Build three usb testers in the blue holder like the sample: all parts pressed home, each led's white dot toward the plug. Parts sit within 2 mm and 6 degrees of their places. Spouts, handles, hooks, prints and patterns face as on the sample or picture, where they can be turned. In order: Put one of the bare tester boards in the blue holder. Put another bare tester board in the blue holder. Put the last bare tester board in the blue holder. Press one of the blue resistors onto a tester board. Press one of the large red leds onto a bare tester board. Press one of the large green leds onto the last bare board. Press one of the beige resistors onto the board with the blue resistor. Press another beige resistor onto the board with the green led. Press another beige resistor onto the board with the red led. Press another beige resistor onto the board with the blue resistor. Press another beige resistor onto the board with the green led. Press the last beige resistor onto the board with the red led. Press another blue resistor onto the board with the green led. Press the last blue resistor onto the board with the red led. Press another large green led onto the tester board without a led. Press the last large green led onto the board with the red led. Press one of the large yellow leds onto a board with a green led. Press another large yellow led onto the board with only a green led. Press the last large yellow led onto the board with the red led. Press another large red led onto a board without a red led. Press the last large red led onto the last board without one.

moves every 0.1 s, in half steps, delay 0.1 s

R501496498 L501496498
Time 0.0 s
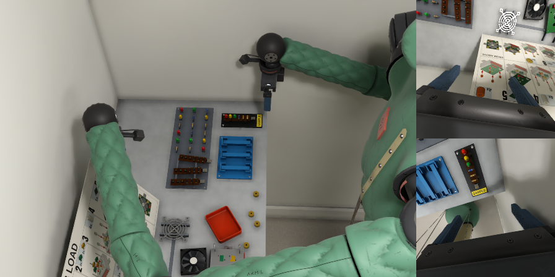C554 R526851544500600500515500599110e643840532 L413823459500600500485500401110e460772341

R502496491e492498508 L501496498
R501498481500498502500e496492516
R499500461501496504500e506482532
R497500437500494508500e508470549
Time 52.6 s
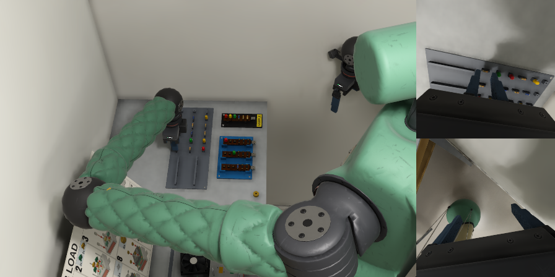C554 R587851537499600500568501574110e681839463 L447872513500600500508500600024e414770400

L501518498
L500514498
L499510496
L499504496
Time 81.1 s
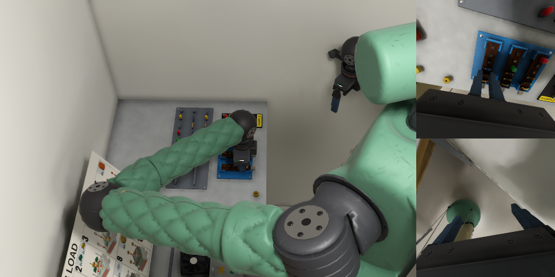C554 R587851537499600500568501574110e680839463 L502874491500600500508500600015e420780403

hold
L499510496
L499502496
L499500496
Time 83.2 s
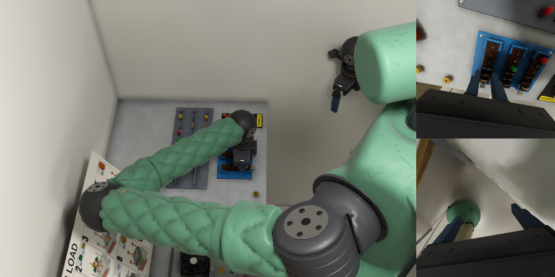C554 R587851537499600500568501574110e680839463 L502874491500600500508500600024e419780403

L486474518
L474478537
L464486552e505480528
L453492567
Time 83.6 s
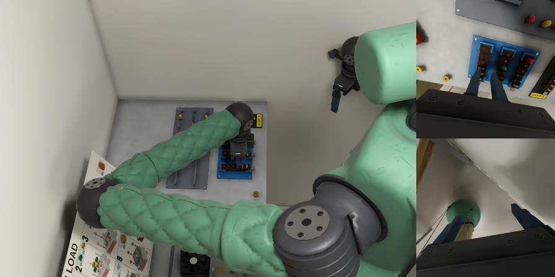C554 R587851537499600500568501574110e680839463 L498869495500600500508500600024e419777405

L449494577
L446496582
L445498578
L445498578
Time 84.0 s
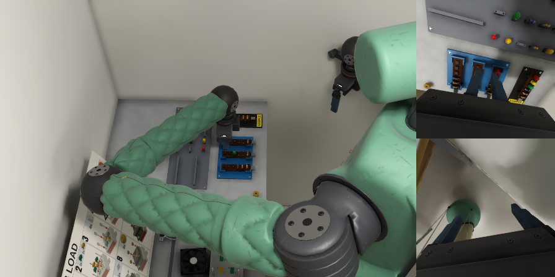C554 R587851537499600500568501574110e681839463 L488868512500600499508501600024e421774412

L445500578e529496548
L451506574e534500551
L458512562502502501500e534506543
L469512543
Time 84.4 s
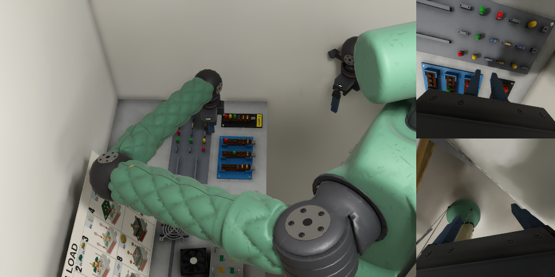C554 R587851537499600500568501574110e681839463 L475870531501600499508501600024e428773422

L481508523
L492504508
hold
hold
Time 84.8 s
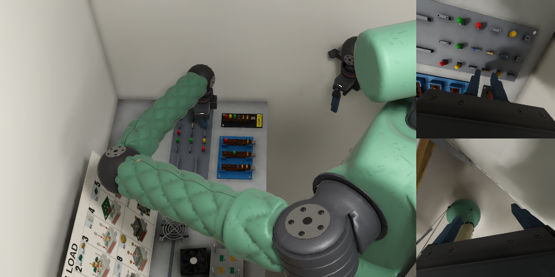C554 R587851537499600500568501574110e681839463 L472872536500600500509500600024e429774424

hold
L499506496
L499516496
L500518498
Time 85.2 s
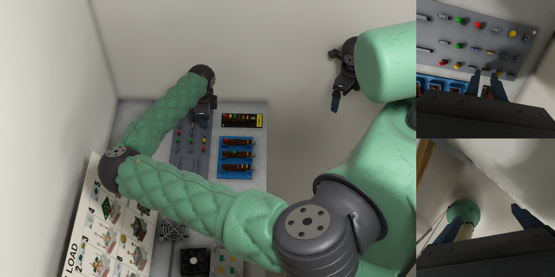C554 R587851537499600500568501574110e681839463 L472872536500600500509500600024e430774424

L500516498
L501510498500500500500
L501504496
hold
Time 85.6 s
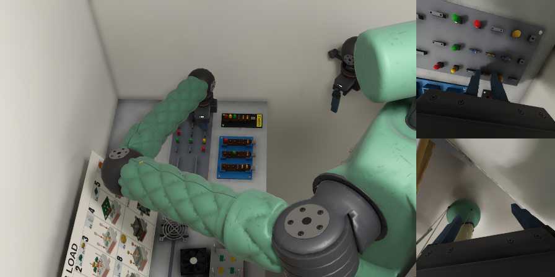C554 R587851537499600500568501574110e681839463 L472877536500600500508500600024e431777424

L500496498500500500492
hold
L500496498500500500492
hold
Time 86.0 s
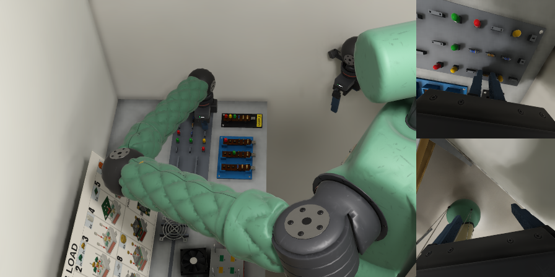C554 R587851537499600500568501574110e681839463 L472877536500600500508500600016e431777424

L501494496
L501482496500500500494
L501468496
L508460490
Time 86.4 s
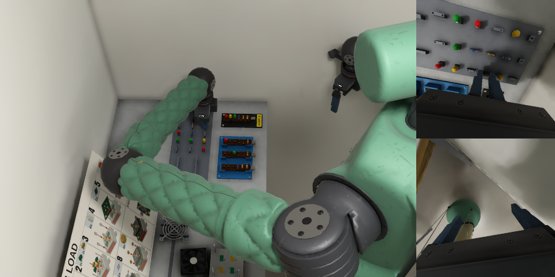C554 R587851537499600500568501574110e681839463 L472875536500600500508500600015e431776424

L518460481
L534470463e488488493
L548480447e486494485
L560490435e489504480
